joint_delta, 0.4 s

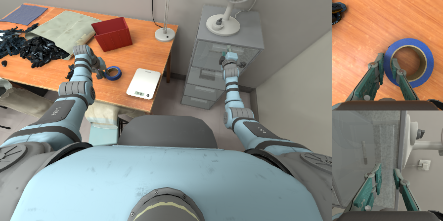R joints 36 11 55 -14 -13 -67, 691 -346 186, 96 -20 -18, 18 -4 98, 26. L joints 53 21 36 10 -71 5, 577 418 84, 32 12 -94, 36 -93 0, 15. Torso joints 263. Camera 80 2 655, 40 1 -92, 4 -100 0

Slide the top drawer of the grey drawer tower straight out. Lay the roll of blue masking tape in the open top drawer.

R416505650529428483474 L485516633525388511485
